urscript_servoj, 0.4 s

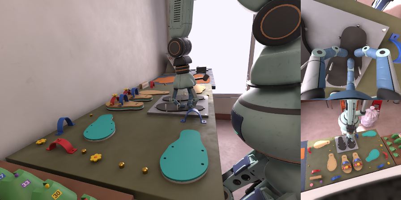R joints 14 22 144 10 13 -99, 228 -64 18, -12 3 -99, 26 97 0, 19, tips 0 -18 133, 16 9 133, -15 8 132. Torso joints 261. Base. Camera 161 571 254, 33 -90 -29, -94 -32 -8
servoj([0.2421, 0.3886, 2.5069, 0.1717, 0.2228, -1.7215])
rq_move(221)
set_thumb([0.000, -0.018, 0.133])
set_index([0.016, 0.009, 0.133])
set_middle([-0.015, 0.008, 0.132])
set_torso([0.261])
set_base([0.000, 0.000, 0.0000])

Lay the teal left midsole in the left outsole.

servoj([0.2441, 0.3064, 2.5033, 0.1240, 0.3095, -1.6750])
rq_move(218)
set_thumb([0.000, -0.018, 0.132])
set_index([0.016, 0.010, 0.132])
set_middle([-0.016, 0.009, 0.134])
set_base([0.000, 0.000, -0.0001])
